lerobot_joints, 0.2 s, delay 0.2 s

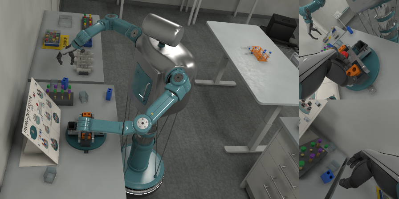R joints 41 80 -44 118 48 -69 63, 449 -424 202, 0 0 -100, 93 -36 0, 50, tips 15 14 125, 21 79 126, 4 79 125. L joints 61 22 -59 59 93 -83 -84, 500 124 95, 1 0 -100, 35 94 0, 30, tips 15 -25 124, 21 -70 125, 4 -71 125. Torso joints 406. Base. Camera 894 1137 1329, -46 -61 -64, -87 47 18
{"right_j1.pos": 40.8, "right_j2.pos": 80.2, "right_j3.pos": -44.0, "right_j4.pos": 118.0, "right_j5.pos": 47.9, "right_j6.pos": -68.8, "right_j7.pos": 62.6, "right_grip.pos": 52, "right_thumb_x.pos": 14.8, "right_thumb_y.pos": 14.1, "right_thumb_z.pos": 124.7, "right_index_x.pos": 21.2, "right_index_y.pos": 79.2, "right_index_z.pos": 125.5, "right_middle_x.pos": 3.8, "right_middle_y.pos": 78.8, "right_middle_z.pos": 125.3, "left_j1.pos": 61.4, "left_j2.pos": 22.2, "left_j3.pos": -59.2, "left_j4.pos": 58.8, "left_j5.pos": 92.9, "left_j6.pos": -82.9, "left_j7.pos": -84.4, "left_grip.pos": 32, "left_thumb_x.pos": 14.7, "left_thumb_y.pos": -25.1, "left_thumb_z.pos": 124.2, "left_index_x.pos": 21.2, "left_index_y.pos": -70.2, "left_index_z.pos": 125.3, "left_middle_x.pos": 4.0, "left_middle_y.pos": -70.5, "left_middle_z.pos": 125.4, "t1.pos": 405.7, "forward.pos": 0.0, "left.pos": 0.0, "turn_left.pos": 0.0}

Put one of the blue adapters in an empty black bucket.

{"right_j1.pos": 40.8, "right_j2.pos": 80.3, "right_j3.pos": -43.9, "right_j4.pos": 118.0, "right_j5.pos": 48.0, "right_j6.pos": -68.7, "right_j7.pos": 62.6, "right_grip.pos": 52, "right_thumb_x.pos": 14.8, "right_thumb_y.pos": 14.1, "right_thumb_z.pos": 124.6, "right_index_x.pos": 21.2, "right_index_y.pos": 79.5, "right_index_z.pos": 125.5, "right_middle_x.pos": 3.9, "right_middle_y.pos": 79.2, "right_middle_z.pos": 125.2, "left_j1.pos": 63.0, "left_j2.pos": 24.3, "left_j3.pos": -58.8, "left_j4.pos": 70.7, "left_j5.pos": 93.4, "left_j6.pos": -84.8, "left_j7.pos": -74.2, "left_grip.pos": 51, "left_thumb_x.pos": 14.6, "left_thumb_y.pos": -12.9, "left_thumb_z.pos": 124.2, "left_index_x.pos": 21.2, "left_index_y.pos": -82.5, "left_index_z.pos": 125.3, "left_middle_x.pos": 4.0, "left_middle_y.pos": -81.7, "left_middle_z.pos": 125.4, "t1.pos": 405.2, "forward.pos": 0.1, "left.pos": -0.1, "turn_left.pos": 0.0}
